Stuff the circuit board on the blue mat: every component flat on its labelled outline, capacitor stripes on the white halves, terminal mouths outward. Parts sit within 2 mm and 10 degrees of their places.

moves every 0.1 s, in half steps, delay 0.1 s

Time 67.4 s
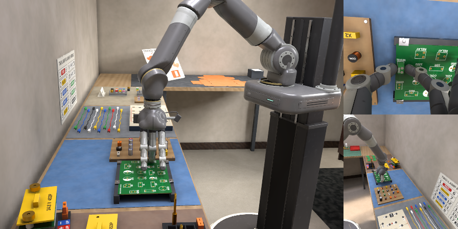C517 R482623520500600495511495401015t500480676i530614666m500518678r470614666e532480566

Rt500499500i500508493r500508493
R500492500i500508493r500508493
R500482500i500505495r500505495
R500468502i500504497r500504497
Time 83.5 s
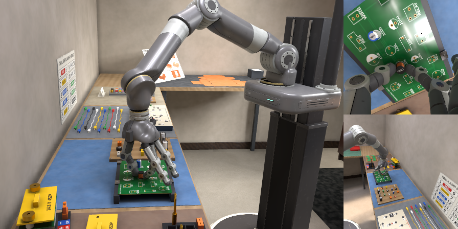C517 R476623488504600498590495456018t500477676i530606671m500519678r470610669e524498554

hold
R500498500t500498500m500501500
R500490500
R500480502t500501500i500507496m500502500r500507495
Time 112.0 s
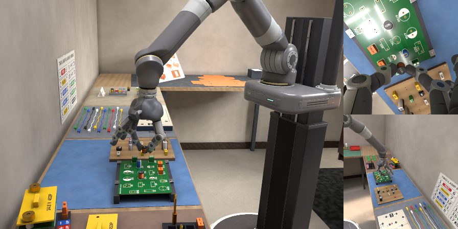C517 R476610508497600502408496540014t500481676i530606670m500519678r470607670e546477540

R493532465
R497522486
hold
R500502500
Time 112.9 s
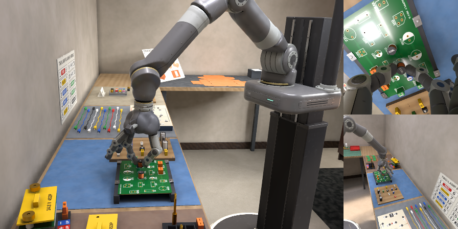C517 R475618498496600502408496540014t500481676i530606670m500519678r470606671e544485534

R502512500
R500510500
R500508500
R500506500
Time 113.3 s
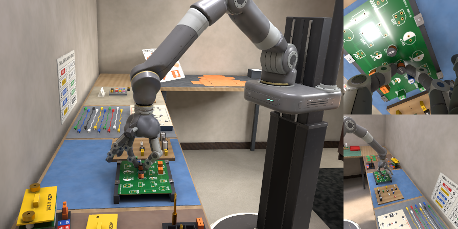C517 R475620498496600502409496541014t500481676i530606670m500519678r470606671e543486533

R500506500
R500504500
hold
hold
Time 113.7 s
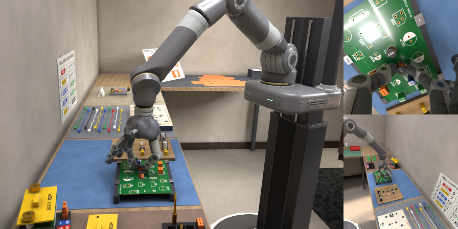C517 R475622498496600502409496541014t500481676i530606670m500519678r470606671e543487533

R500502502
R500506500t500503499m500495498
R500506500t500501500m500498500
Rt500499500m500501500
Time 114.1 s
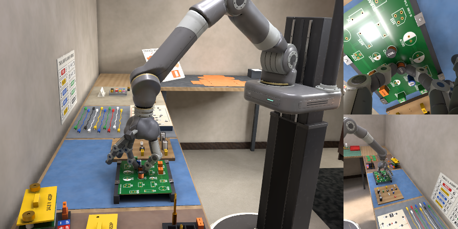C517 R475622498496600502409496541014t500481676i530606670m500519678r470606671e542488532

Rt500498500m500502500
Rt500497500m500503500
Rt500497500
Rt500497500i500501499r500501499
Ri500507496r500507495
R500498500i500512493r500512492
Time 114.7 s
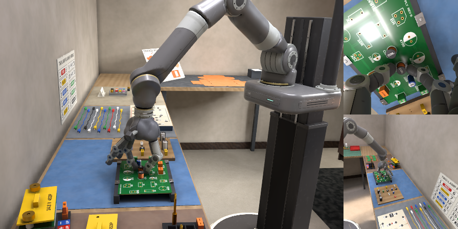C517 R475623498496600502409496541021t500478676i530606670m500522678r470606671e542488533

R500492500t500499500i500512492r500513491
R500482500i500510492r500511492
R502466502500502500500i500507494r500507494
R503458508t500496500i500505495m500504500r500505496
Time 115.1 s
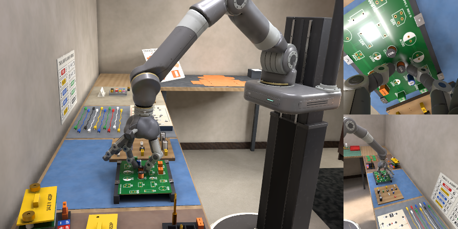C517 R475621498496600502409496541022t500476676i530619662m500522678r470619662e543487533

R507468529500502500500i500503497r500503497
R516484552500506500500m500503500
R522494574500510500500
R526498591500510498500r500504496
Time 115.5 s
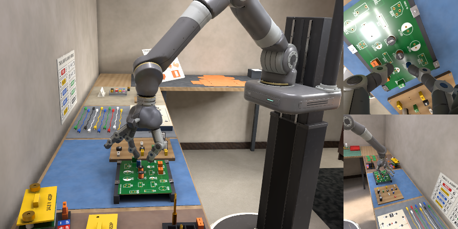C517 R477614504496600502410495544029t500473676i530624657m500525678r470622659e546480537

R530500597500510498500r500505496
R529500601500512500500i500501500
R531500599502512500500
R531500599502512498500r500501499
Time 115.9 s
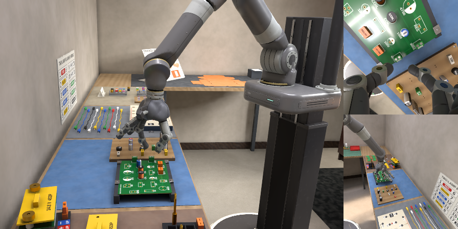C517 R483614526496600502414496551029t500473676i530624657m500526678r470624658e548471546

R529500599500512498500
R527500599500512498500
R526500589500510498500
R522500572500508500500
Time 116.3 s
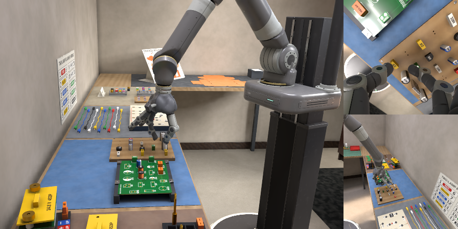C517 R490614548497600502419496559029t500473676i530625657m500526678r470625657e550465556

R514506545502506500500
R508516523
R501532506
R500544500
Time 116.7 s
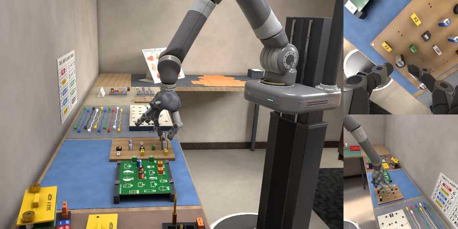C517 R493615559497600502422496562029t500473676i530625657m500526678r470625657e550464561

R500536500
R500520500
R500506500
R500502500
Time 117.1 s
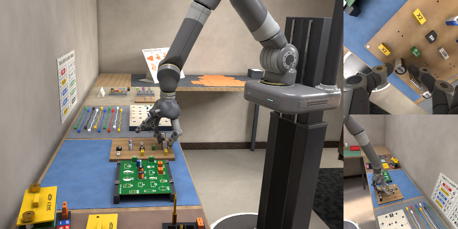C517 R493623559497600503422496562029t500473676i530625657m500526678r470625657e545468560

hold
hold
Rt500505500m500495500
hold
Rt500505500m500495500
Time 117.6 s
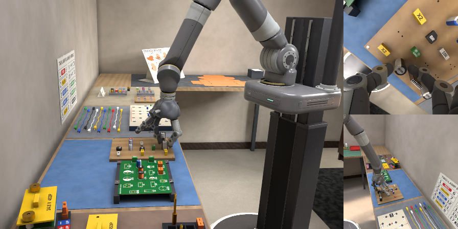C517 R493623559497600503422496562026t500474676i530625657m500524678r470625657e545468560

Rt500505500m500494500
Rt500502499i500499501m500495498r500499501
Rt500503498i500496504m500493497r500495504
Ri500493506r500493506
R500494500t500506498i500492506m500493498r500493506
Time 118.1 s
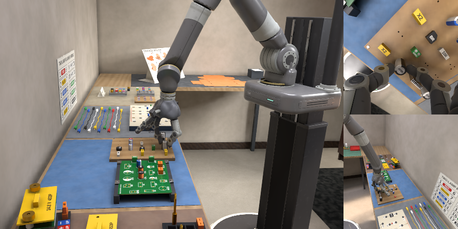C517 R493623559497600503422496562021t500476676i530623659m500521678r470622659e545468560

R500482500i500494505r500492506
R500462500t500506499i500494505r500493505
R500444500i500493505
R498442496500494500500i500498501m500492498r500494504
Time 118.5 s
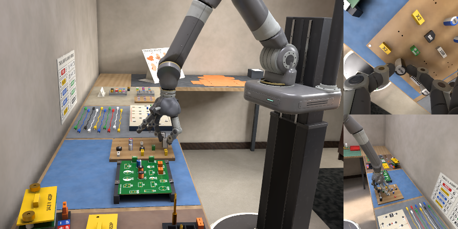C517 R493619559497600503422496562020t500477676i530616665m500521678r470614666e548466560

R497452492500486500500
R493472485500478498500i500498501r500495503
R490488479500470498500i500495503
R488498477500466500500r500497501
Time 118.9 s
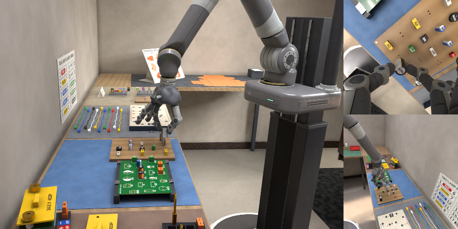C517 R493608557497600502416496554020t500477676i530613667m500521679r470608669e554461562

R488502477500464500500i500495503r500498501
R488500475500464500500
R488500475500464500500
R488500477500464500500
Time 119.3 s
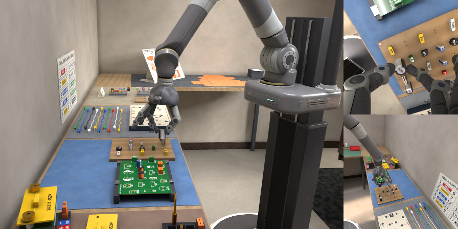C517 R490608552496600501404496529020t500477676i530606670m500521679r470605671e553462563

R488500475498464500500
R488500477498466500500
R488500477500466500500
R488498475500464500500
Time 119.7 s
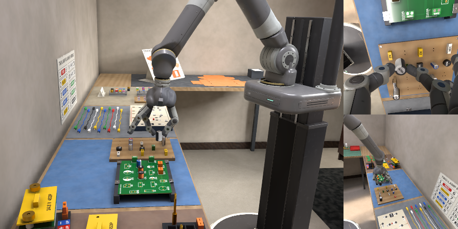C517 R487608546496600500400496501020t500477676i530606671m500521679r470605671e550463564

R488500475500464500500
R488500477500464500500
R490500475500464500500
R488500475500464502500
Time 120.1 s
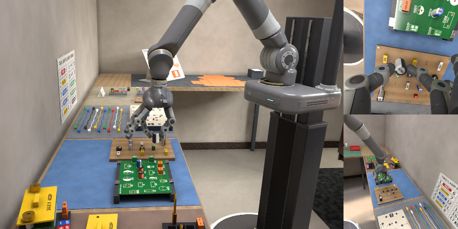C517 R484608541497600499404497473020t500477676i530606671m500521679r470605671e548465564

R488500477500464500500
R488498477500464500500
R488500475498464500500
R488500475498464500500
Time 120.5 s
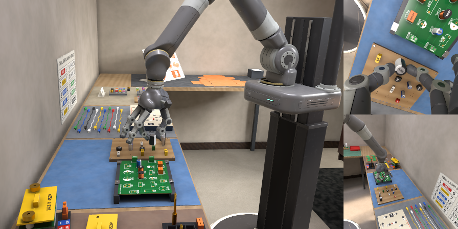C517 R482608535497600498415496447020t500477676i530606671m500521679r470605671e545467565

R488500477500464500500
R488500475500466500500
R488500475500466500500
R488498475500464502500
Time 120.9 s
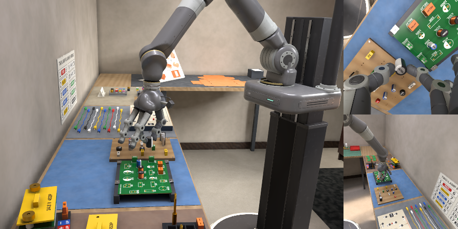C517 R479608529498600497434496425020t500477676i530606671m500521679r470605671e542469565

R488500477500464500500
R488500477500464500500
R488500475500464500500
R488500475500464500500
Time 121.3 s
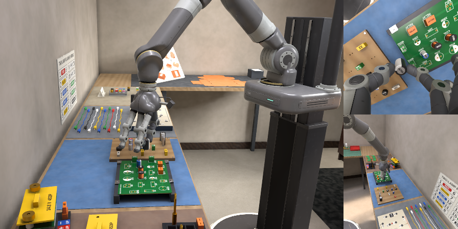C517 R476608524498600497457496410020t500477676i530606671m500521679r470605671e539472565

R488500475498464500500
R488500477500464500500
R488500477500464502500
R488498475500464502500
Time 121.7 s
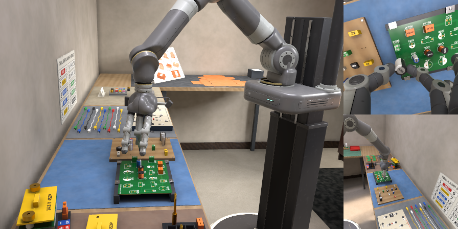C517 R474608518500600496485496401020t500477676i530606671m500521679r470605671e535476565

R488498475500464500500
R488500475500466500500
R488500475500464500500
R490500475500464500500
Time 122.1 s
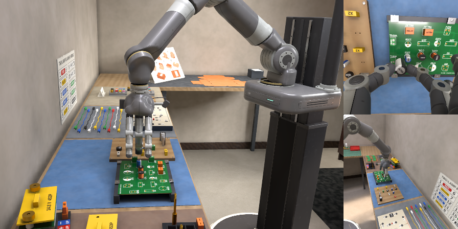C517 R471608513500600496513496401020t500477676i530606671m500521679r470605671e533479565

R488500477498464500500
R488500475498464500500
R486500475500464500500
R488500475500464500500
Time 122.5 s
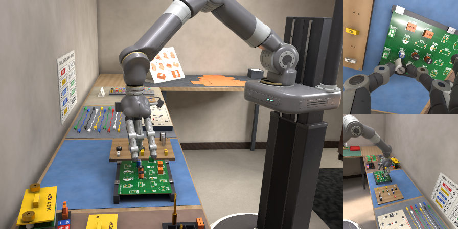C517 R468608507502600496540496409020t500477676i530606671m500521679r470605671e529484564

R488500475500466500500
R488502477500466502500
R488506475500464502500
R490518479500468500500
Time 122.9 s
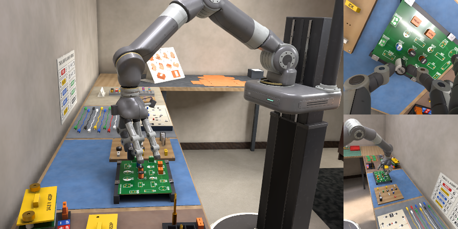C517 R466608502502600497564496423020t500477676i530606671m500521679r470605671e527489562

R491526483500474500500
R495522490500484500500
R499510494500492502500
R500502498
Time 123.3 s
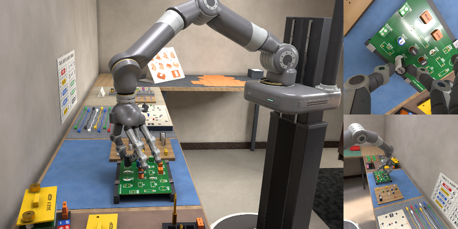C517 R464613498503600498578496437020t500477676i530606671m500521679r470605671e524495559

hold
hold
hold
R500504500500500498500
R500510500500498498500
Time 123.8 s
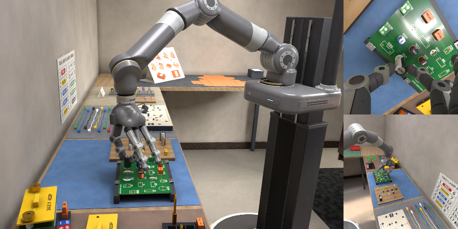C517 R464613498502600498579497439020t500477676i530606671m500521679r470605671e524495559

R500514500e493512505
R500512500
R500510500
R500508498
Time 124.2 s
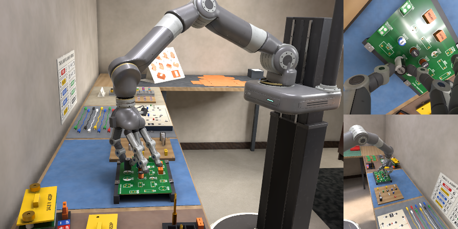C517 R464616498503600498579496439020t500477676i530606671m500521679r470605671e523497559

R500508500
R500506500
R500502500
hold
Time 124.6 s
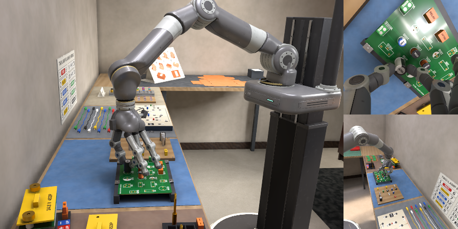C517 R464618497503600498579496439020t500477676i530606671m500521679r470605671e522499559

hold
R500504500
R500506500t500504499m500494498
R500504500t500501500m500498500
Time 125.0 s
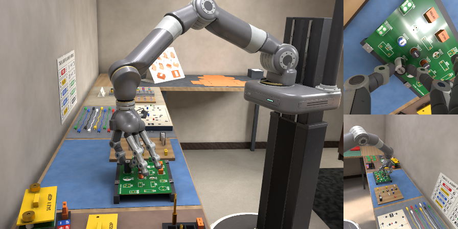C517 R464618497503600498579496439020t500477676i530606671m500521679r470605671e522499559

Rt500499500m500501500
Rt500498500m500502500
Rt500496500m500503500
Rm500503500
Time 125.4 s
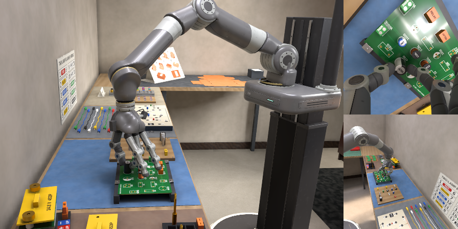C517 R464618497503600498579496439023t500476676i530606671m500523679r470605671e522499559

Rm500503500
Ri500508495r500509495
Ri500513491m500500499r500514491
Ri500515489r500514490
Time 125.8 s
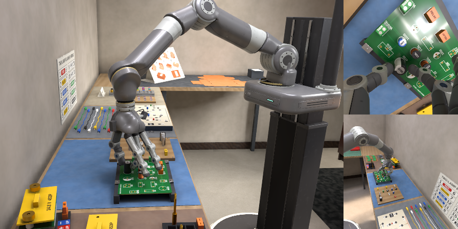C517 R464619497503600498579496439029t500473676i530612667m500526679r470613667e522499559

Ri500511491r500509493
R500494500i500507494r500507494
R500484502i500504497
R502466502i500503498
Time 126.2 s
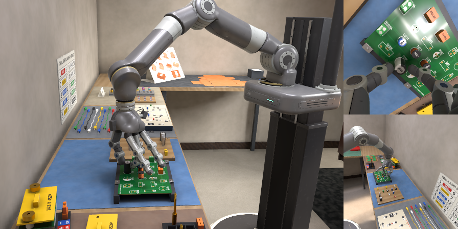C517 R464618497503600498579496439029t500473676i530623658m500525678r470623659e522499559

R501452506500502500500t500496499m500504500r500502498
R502456522500508500500t500488499m500512500
R504470543502514500500m500512500
R504486567502522502500t500491500
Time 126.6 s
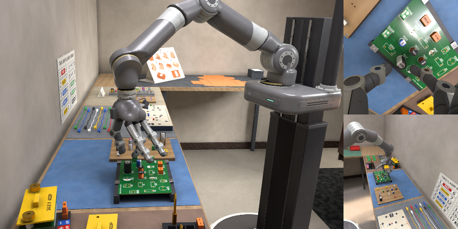C517 R464609501503600498577497436041t500467676i530625657m500531678r470623659e524493561

R505496581502526502500
R507498581502526502500
R506500569502522502500
R504500545502514500500
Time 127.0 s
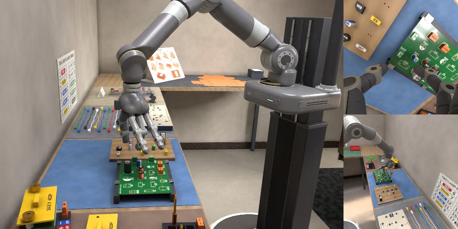C517 R465608518500600499563499423053t500461676i530625657m500537678r470623659e528484570

R502500520502506500500
R499500508
hold
hold
hold
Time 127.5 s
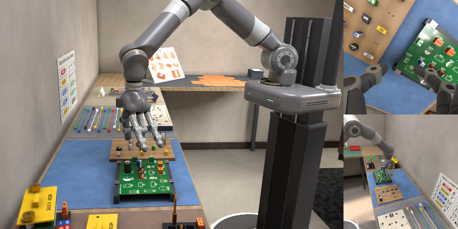C517 R466608522500600500560500420053t500461676i530625657m500537678r470623659e530481572

Rt500499500
Rt500492503m500508502
Rt500475505m500525504
Rt500458503m500539503
Rt500454498m500539499
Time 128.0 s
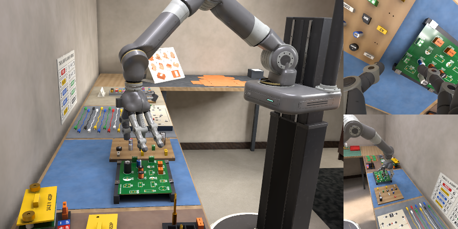C517 R466608522500600500560500420081t500448680i530625657m500553682r470623659e530482572

Rt500469496m500531496
Rm500517496
Rt500492497
hold
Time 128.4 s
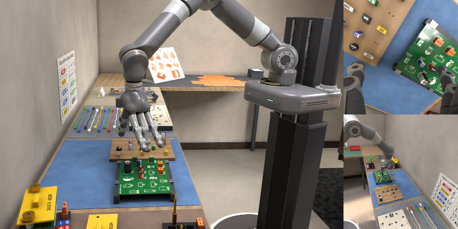C517 R466608522500600500560500420152t500411678i530625657m500589679r470623659e530482572

Rt500501499m500497500r500502498
R500492500t500511500m500488500
R500482500
R500462500t500510499m500490499
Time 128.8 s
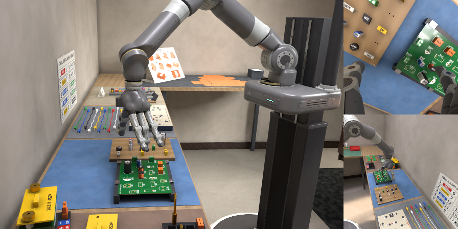C517 R466606522500600500560500420143t500415677i530625657m500582679r470622659e530481572

R500446500t500508499m500490499
R500450500t500507499m500489500
R500466500t500506499m500488500
R500484502500502498500t500507499m500488500
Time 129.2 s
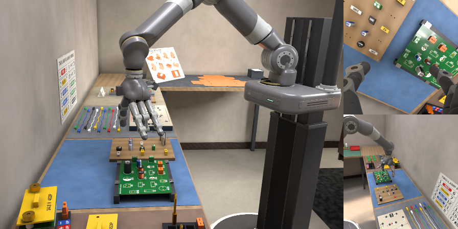C517 R466596522499600500560500420121t500425676i530625657m500569678r470622660e533477573

R501496506t500507500m500488500
R501500516500506500500t500508500m500488500
R502500526500510500500t500508500m500488500
R505498537500512500500t500509500m500488497
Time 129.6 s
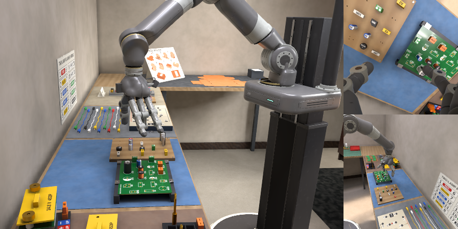C517 R466595525500600500557500418099t500432676i530625657m500555678r470622660e534475574

R504498543500514500500t500509500m500488492
R502500544500514500500t500510500m500487486
R502500544498514500500t500510500m500488485
R504500545498514498500t500510500m500489490
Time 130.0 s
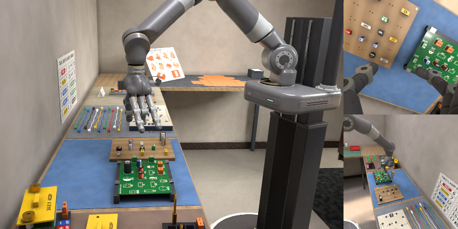C517 R466595534500600499548499412072t500442676i530625657m500538667r470622660e537473578

R502500544500514498500t500510496m500491495
R502500542500514500500t500512490m500498499
R504500543500514500500t500512486m500496500
R504500545500514500500t500513485
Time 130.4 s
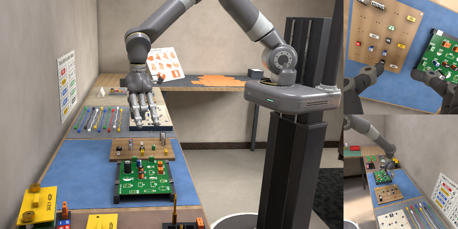C517 R467595544500600498538499407050t500456670i530625657m500529660r470622660e539470583

R502500544500514500500t500511490
R502500544500514500500t500508495
R504500545500514498500t500506499
R504500543498514498500t500494505i500499501m500497499r500502498
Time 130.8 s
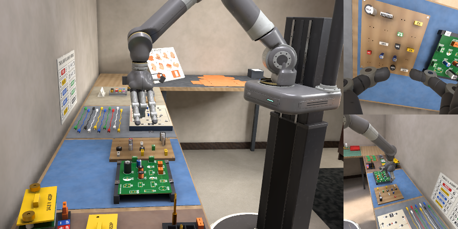C517 R468595555500600498526498403033t500469657i530625657m500526660r470622660e541468588

R502500542498514500500t500494502i500499500m500500499r500503497
R502500542500514500500t500502500
R504498541500512500500i500501499m500501500r500505496
R503500534500510500500t500506498i500505496
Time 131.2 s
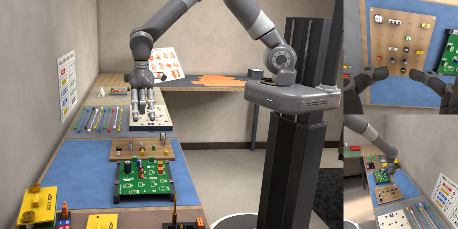C517 R469595563500600497517497401035t500467659i530620661m500526660r470621660e543467591

R502500526500508500500i500505496r500503497
R501500516500506500500
R501500506
hold
